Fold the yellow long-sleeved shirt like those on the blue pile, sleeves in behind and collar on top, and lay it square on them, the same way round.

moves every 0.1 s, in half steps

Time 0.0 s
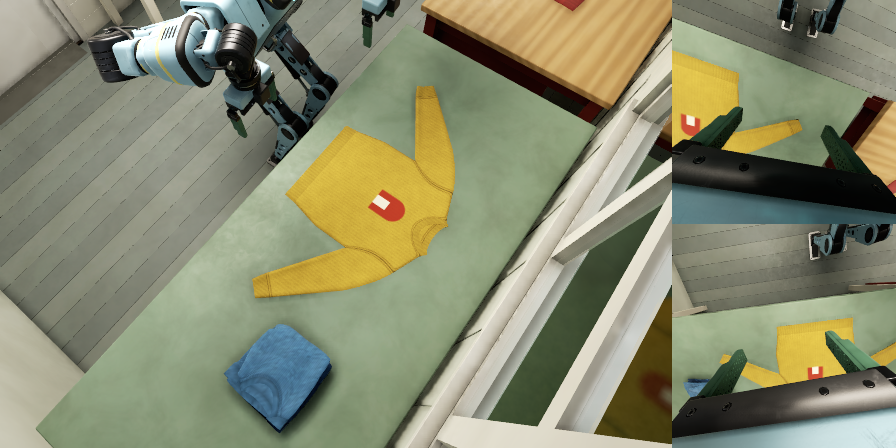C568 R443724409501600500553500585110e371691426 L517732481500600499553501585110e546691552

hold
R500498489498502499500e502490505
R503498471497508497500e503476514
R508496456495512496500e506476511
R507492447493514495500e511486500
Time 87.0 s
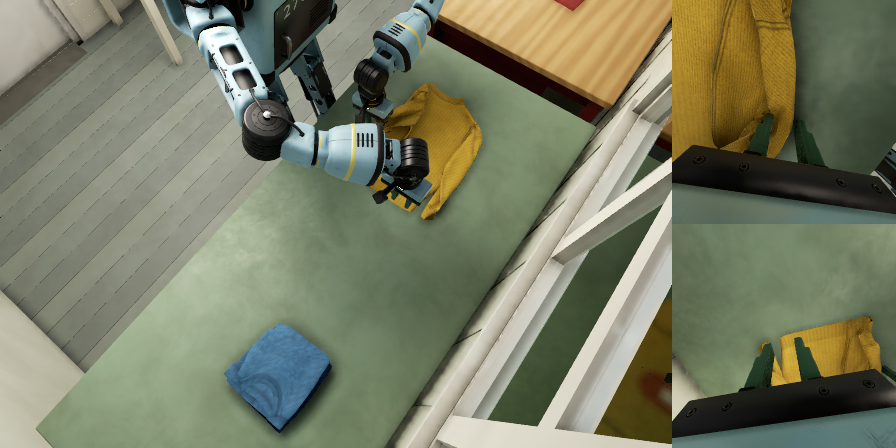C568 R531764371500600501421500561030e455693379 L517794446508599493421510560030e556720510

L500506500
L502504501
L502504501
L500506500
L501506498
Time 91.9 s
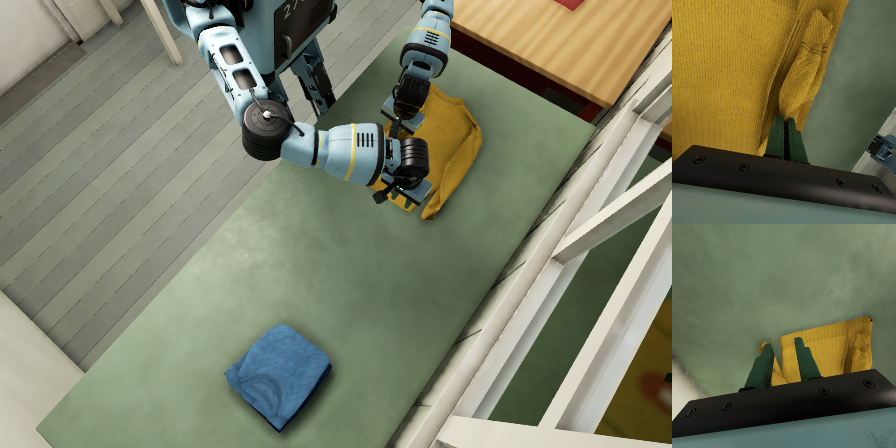C568 R531764371500600501421500561030e455693379 L532785435488599509422485560004e554714503

L520508484506500507500
L515510489506500507500
L509512493504500506500
L506516496503498503500
L503518497503500503500
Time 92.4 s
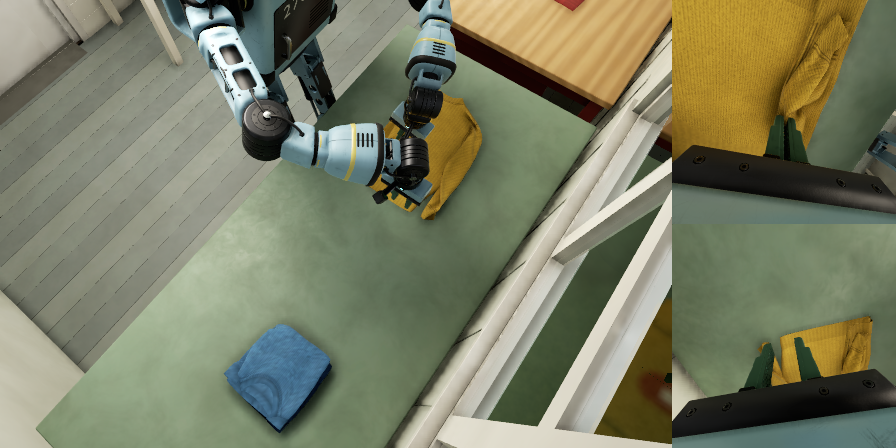C568 R531764371500600501421500561030e455693379 L535788432482597514422478559004e550715499

L503516499
L501508498
hold
L500500500
hold
L500500500500500500510
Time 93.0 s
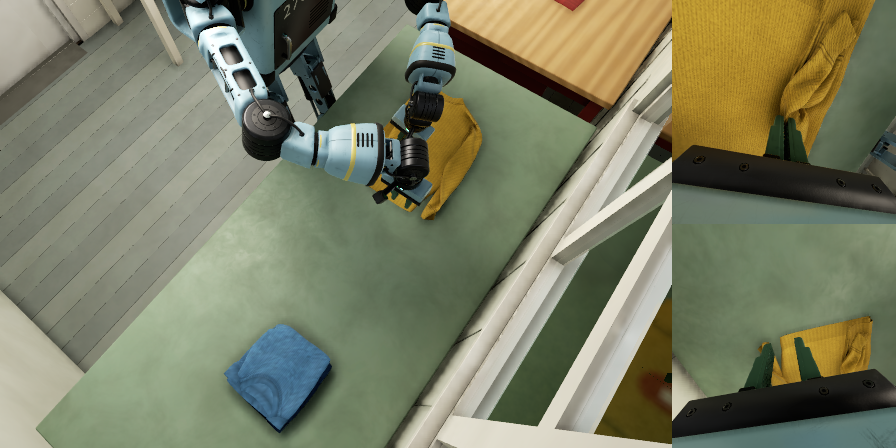C568 R531764371500600501421500561030e455693379 L536790432481597514423476559004e548716498

L500500500500500500505
L500500500500498500507
L501500498498498499500
L501500498499500497511
L502498501499500497500
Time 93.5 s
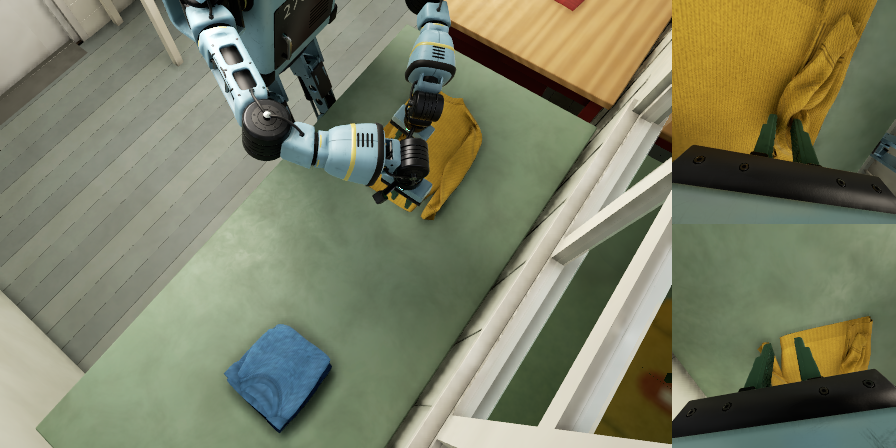C568 R531764371500600501421500561030e455693379 L536790431482597514422477559022e548716498

L502496501499500497504
L504484500497500497500
L506470500494500493504
L510462502494500493500
L513462501494500493500
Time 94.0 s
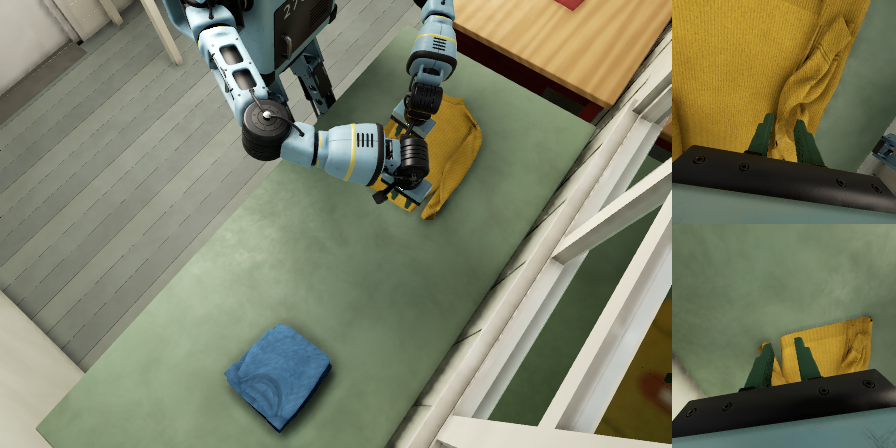C568 R531764371500600501421500561030e455693379 L537784432487599510421483559030e553713501

L524462505496500494500
L533462509498500495503
L541460511497500497500
L541460511497500497500
L540460512498500495500
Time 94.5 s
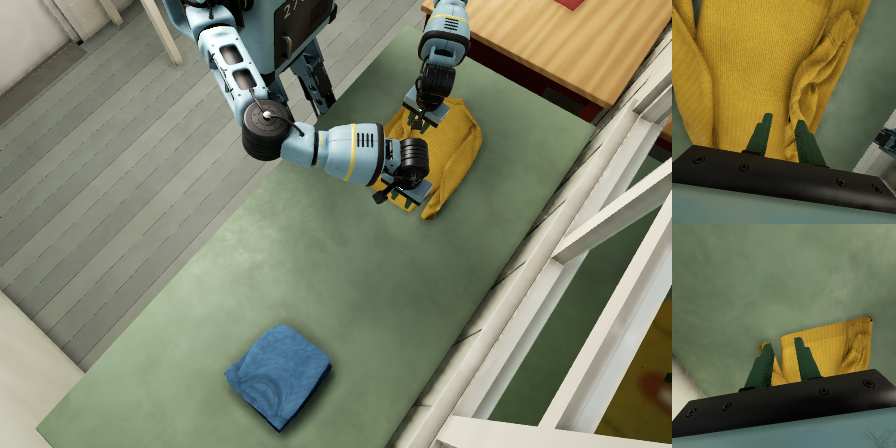C568 R531764371500600501421500561030e455693379 L546773434492599506421489560033e560706506

L540462512498500495500
L541462511495500496500
L543462511495500496504
L553470513
L561480514499500497500
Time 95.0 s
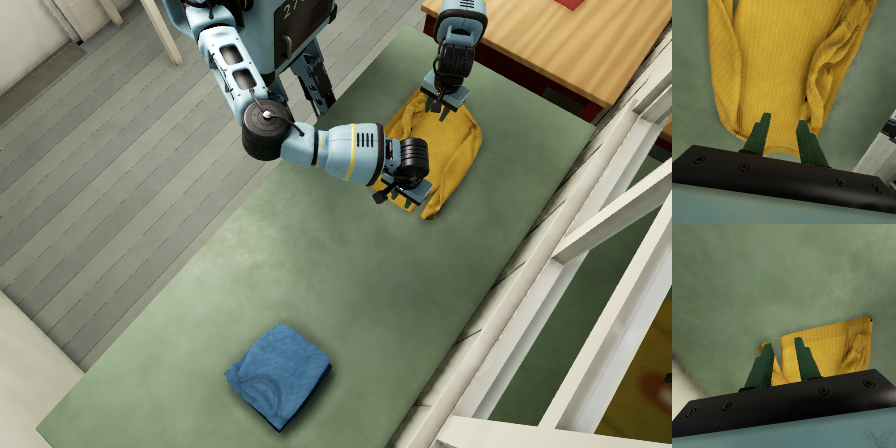C568 R531764371500600501421500561030e455693379 L559763437496600503420495560037e565700512

L566484514499500497500
L566484512499500497500
L566484512499500497500
L566484512497500497503
L568484513497500497500
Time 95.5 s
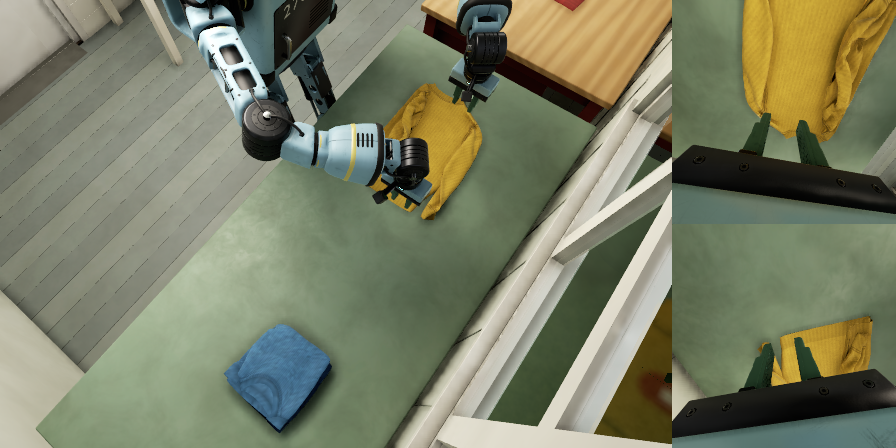C568 R531764371500600501421500561030e455693379 L577758441498600501420498560040e568697516

L562484513
L537490509499500497500
hold
L500500500
hold
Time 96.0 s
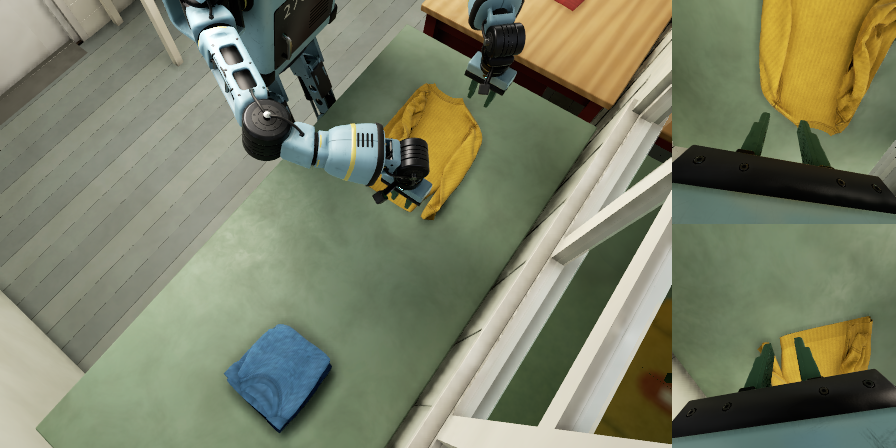C568 R531764371500600501421500561030e455693379 L586756443500600500420500560040e569695518

hold
hold
R500510500e502516496 L498512499502500501500
R499532502501500503500e498560490 L497534501503500503500e513532499
R495554502503500503500e494600482 L497554503e527554503
R496558498501500503500e491610481 L499556502e532562507
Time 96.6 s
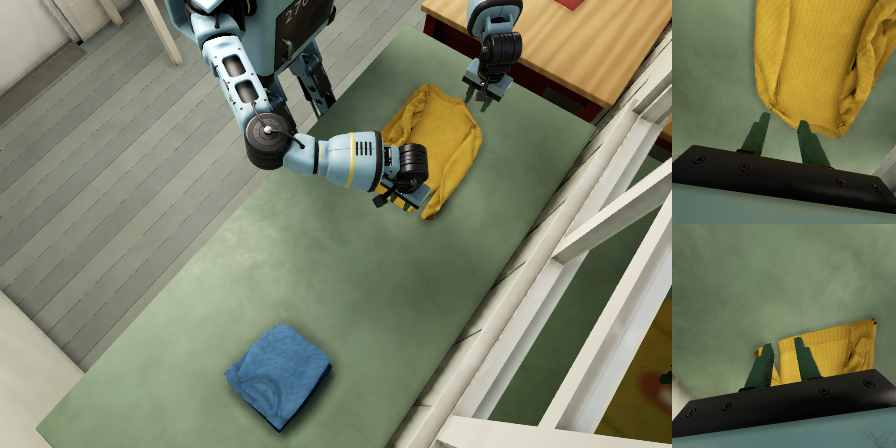C568 R530772372498600502420497561030e455705377 L585764443498600502420497560040e572702518

R502544496e493600486 L501544498e528556505
R503536499e495588491 L503536499e524552504
R501528498497500497500e495578491 L501530498e522548505
R502520496e496574494 L503520497498500499500e520542504
R503506497499500497500e502564496 L503506497499500497500e517534505
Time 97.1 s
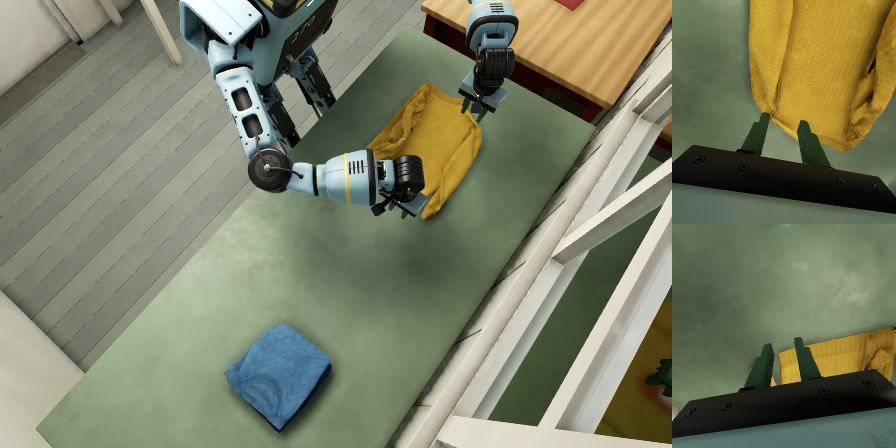C568 R530782371499600501421499561030e453730374 L585775443498600501420498560040e578717519

R505494498e504536502 L503494499499500497500
R503494499498500499500
hold
hold
hold
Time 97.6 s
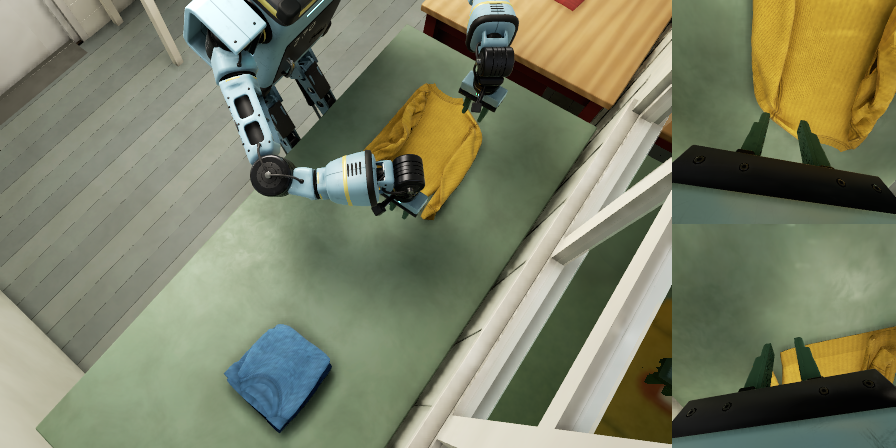C568 R531781371500600500421500561030e454734374 L586774443500600500420499560040e580718519

R503504508 L502506490
R508504518 L504510480
R512508522 L506514474501500503500
R514510523 L507516473
R515514526 L510520472501500503500
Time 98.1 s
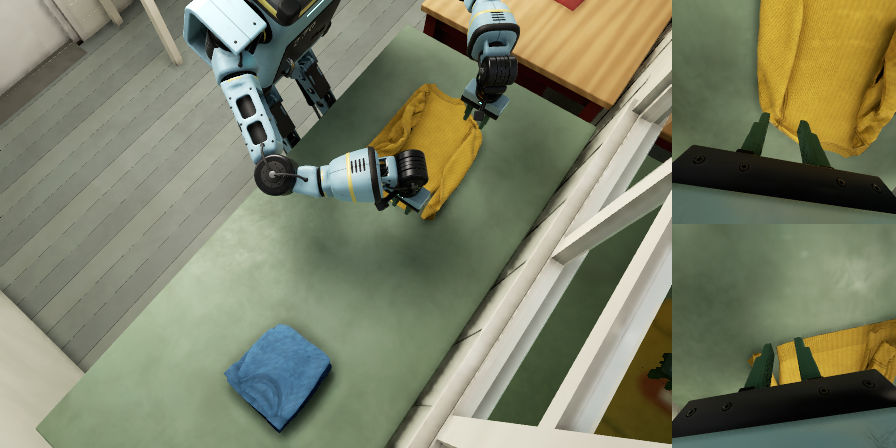C568 R533782375500600500420500561030e456735376 L587776437498600501420498560040e577719513

R513514525 L509522473503500503500
R512518522 L505526476
R513520521 L504528480501502503500
R510522517 L504530486
R508522516 L504530491502500501500
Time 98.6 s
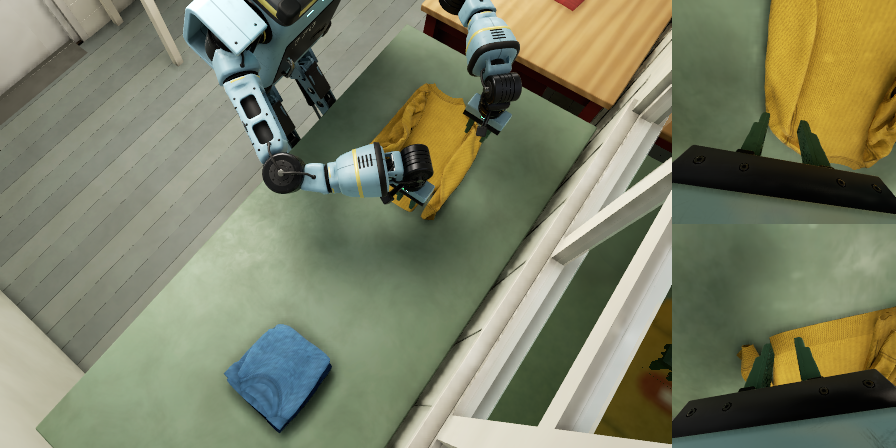C568 R537787381500600500420500561030e460738378 L588783431495600503421495561040e571722504

R506522511 L503532493
R505524509 L500530494502500501500
R502522505 L500528496
R502520505 L501524498
R501512503 L500514500499500502500
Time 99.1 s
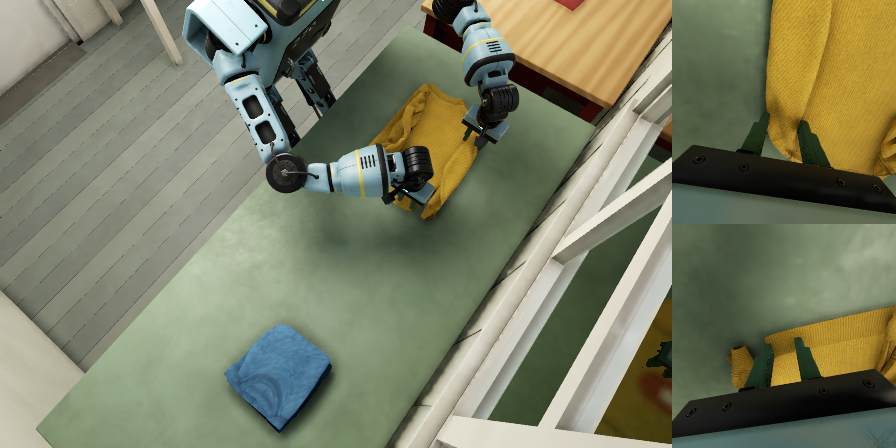C568 R538793383500600500421500561030e461741380 L589791430495600504421493561040e568725500

L500504500
L500500500500500500500
hold
hold
R500502500 L500502500
R500506500 L500506500
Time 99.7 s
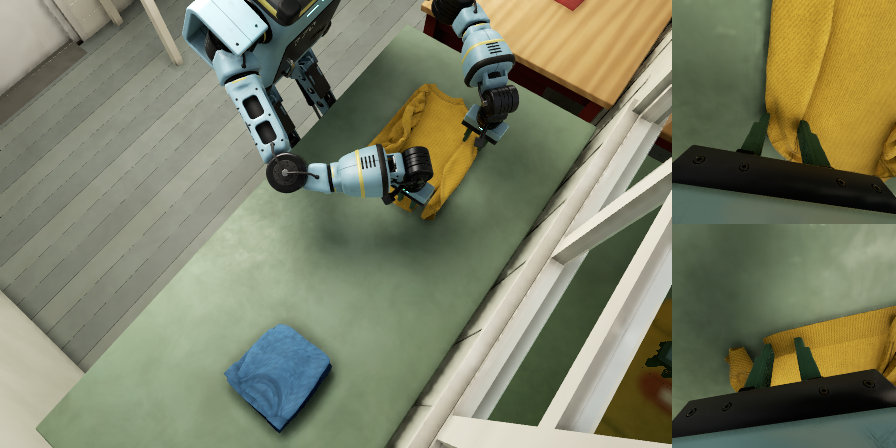C568 R538794383500600500420500561030e461741380 L589792430494600504421493561040e567725500

R500508500 L500508500
R500506500 L500508500500500500497
R500506500500500500497 L500506500
R500508500 L499508502
R500508500 L499508502
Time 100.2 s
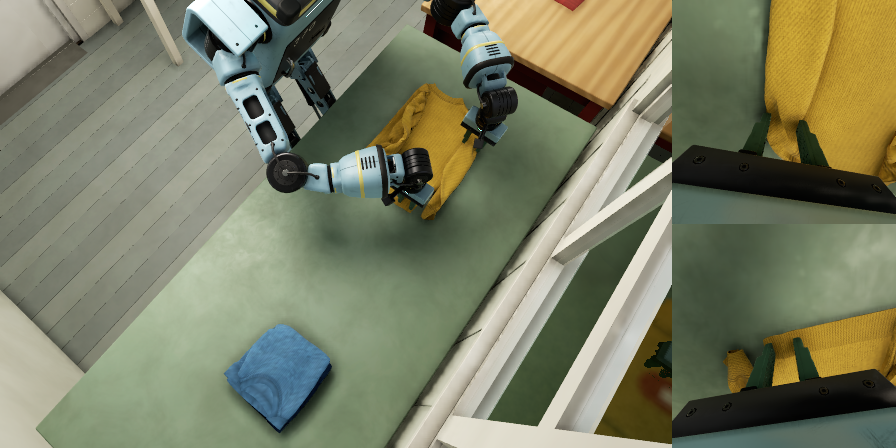C568 R538795383500600500420500561027e461742381 L589794430494600504421493561037e567726500

L500508500
L500508500
L500508500
L500508500
hold
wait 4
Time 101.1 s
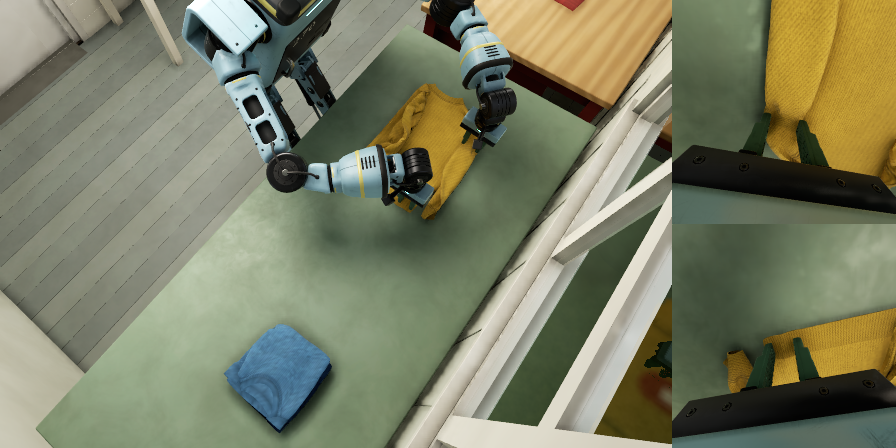C568 R538795383500600500420500561027e461742381 L589795430494600504421493561037e567727500

R500508500502500501497 L500506500500500500496
R499506502 L499506502
R497506501500500500497 L499508502502500501495
R497508501 L497508503
R497508501500500500497 L497506503500500500496
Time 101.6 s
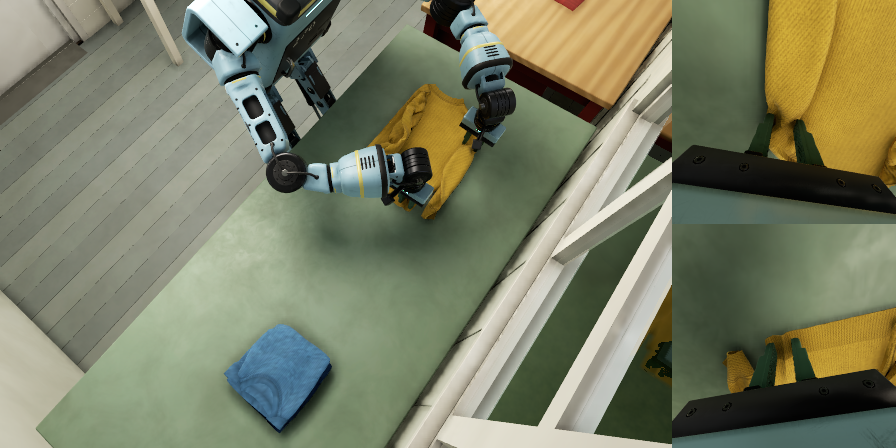C568 R538795384501600500420500561019e460742381 L588795431494600504421493561026e567727500

R495506502 L497506503
R495506502501500503497 L498508504500500500496
L497508503
R497508501500500500497 L497506503500500500496
hold
